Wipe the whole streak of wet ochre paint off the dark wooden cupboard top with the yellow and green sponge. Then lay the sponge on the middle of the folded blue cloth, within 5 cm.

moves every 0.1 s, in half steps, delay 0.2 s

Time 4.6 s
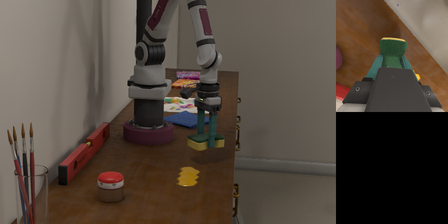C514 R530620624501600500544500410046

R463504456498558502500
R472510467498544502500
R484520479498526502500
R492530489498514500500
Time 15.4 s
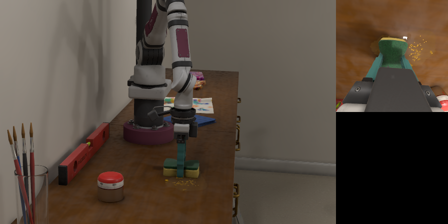C514 R512632595500600501489501401045

R500500500
hold
hold
hold
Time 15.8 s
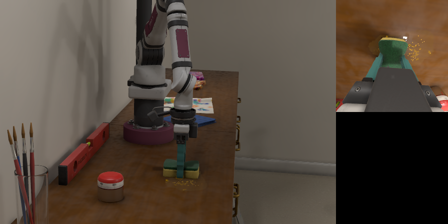C514 R512632595500600501489501401046

hold
hold
hold
R500498500
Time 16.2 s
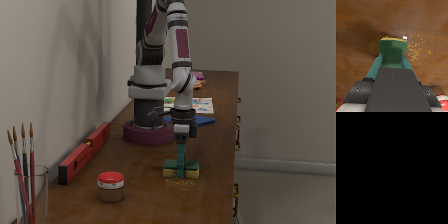C514 R512632595500600501489501401046

R500494500498500500528
hold
hold
hold
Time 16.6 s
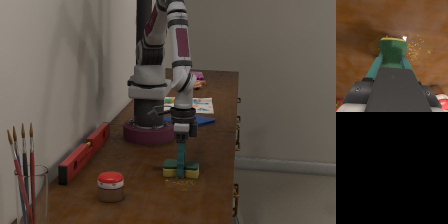C514 R512632595500600500489500401046

hold
hold
R500498500
R500492500
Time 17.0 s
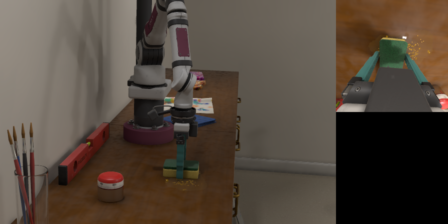C514 R512632595500600500489500401074

R500488500
R500490500
hold
R500500500
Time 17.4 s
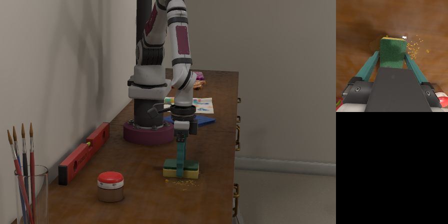C514 R512630595500600500489500401074

hold
R500500500500500500470
hold
hold
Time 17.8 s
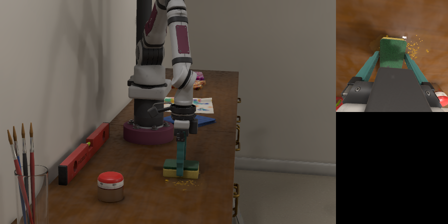C514 R512630595500600500489500401074

hold
hold
hold
R500498498
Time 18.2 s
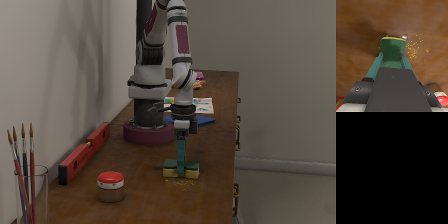C514 R512630595500600500489500401046

R499486494
R495476485
R487480464
R482492444
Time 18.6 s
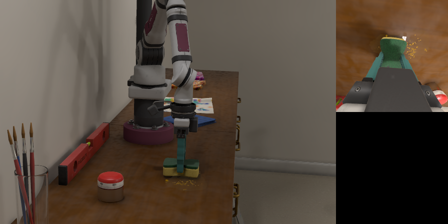C514 R512628594500600500489500401046

R481504442
R485512450
R490524469
R495532485
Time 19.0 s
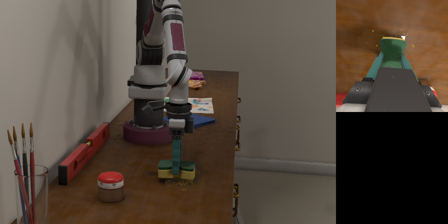C514 R508627583500600501489501401046

R497522486
R498510480
R496506487
R494504501
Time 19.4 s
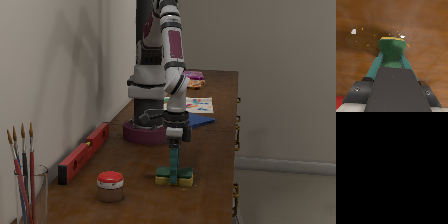C514 R507631579500600501489501401046

R495504515
R498504525
R503504530
R509504525
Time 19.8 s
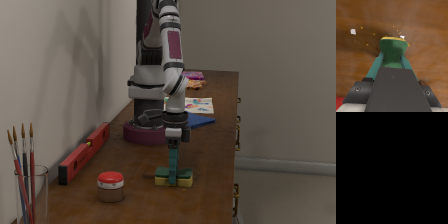C514 R507631580500600500489500401046

R510504512
R509504496
R505504483
R501504473
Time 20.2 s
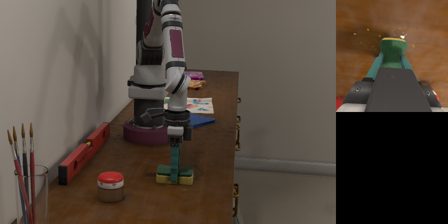C514 R508631583500600499489499401046

R495504472
R492504477
R497502472
R504504465
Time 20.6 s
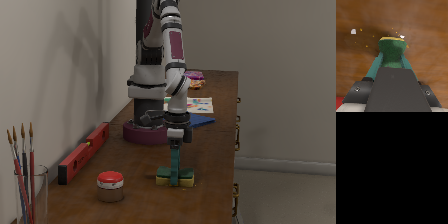C514 R508631578500600501489501401046

R507504460
R509502460
R520504466
R532504474
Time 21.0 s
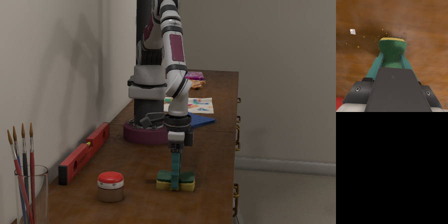C514 R508631571500600501489501401046

R538504487
R539504503
R530504521
R519504535
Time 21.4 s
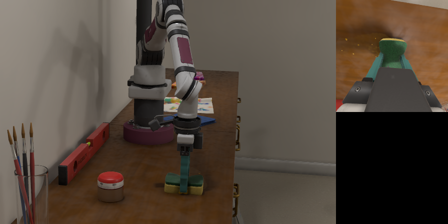C514 R515631567500600500489500401046

R512504545
R509502549
R505502550
R505504550
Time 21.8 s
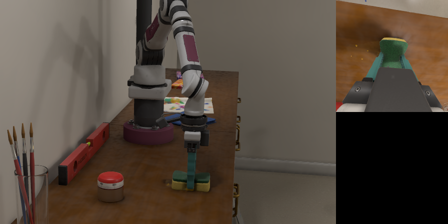C514 R518631574500600499489499401046

R505504550
R505504552
R505504558
R506502564
